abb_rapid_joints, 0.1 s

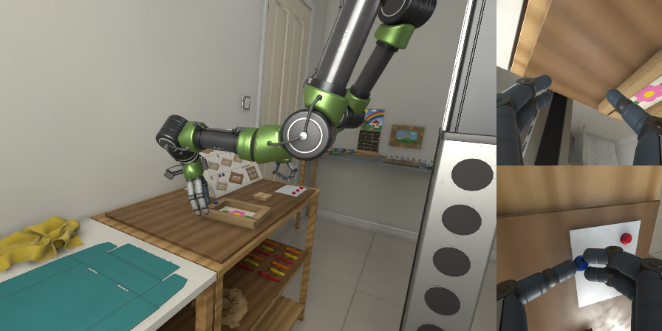R joints 30 22 56 16 -57 141, 530 -473 828, -25 -1 -97, -97 -5 25, 7, tips 0 -11 128, 12 13 131, -12 12 131. L joints 9 8 83 43 -90 118, 488 194 894, -26 -16 -95, 51 -86 0, 66, tips 0 42 146, 12 -41 147, -12 -41 147. Torso joints 764. Base. Camera -34 796 1195, 52 -83 -22, -84 -54 6
T_ROB_R: MoveAbsJ [30.0,22.2,55.6,16.1,-57.2,140.8], vmax, fine, tool0;
T_ROB_R: g_MoveTo 6.7;
T_ROB_R: Set_thumb [0.0,-11.4,127.8];
T_ROB_R: Set_index [11.5,12.8,131.0];
T_ROB_R: Set_middle [-11.5,12.1,131.0];
T_ROB_L: MoveAbsJ [9.4,8.1,82.7,43.5,-89.7,118.1], vmax, fine, tool0;
T_ROB_L: g_MoveTo 65.7;
T_ROB_L: Set_thumb [0.0,41.9,145.7];
T_ROB_L: Set_index [11.5,-40.8,146.7];
T_ROB_L: Set_middle [-11.5,-40.9,146.8];
Set_torso [763.5];
Set_base [0.0,0.0,0.0];

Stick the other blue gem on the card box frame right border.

T_ROB_R: MoveAbsJ [25.4,13.6,70.2,17.0,-62.4,140.8], vmax, fine, tool0;
T_ROB_R: g_MoveTo 0.0;
T_ROB_R: Set_thumb [0.0,-8.4,126.9];
T_ROB_R: Set_index [11.5,8.8,128.5];
T_ROB_R: Set_middle [-11.5,8.2,128.1];
T_ROB_L: MoveAbsJ [9.4,8.1,82.8,43.5,-89.7,118.1], vmax, fine, tool0;
T_ROB_L: g_MoveTo 66.0;
T_ROB_L: Set_thumb [0.0,41.8,145.5];
T_ROB_L: Set_index [11.5,-41.5,146.6];
T_ROB_L: Set_middle [-11.5,-41.3,146.9];
Set_base [0.1,0.0,0.0];
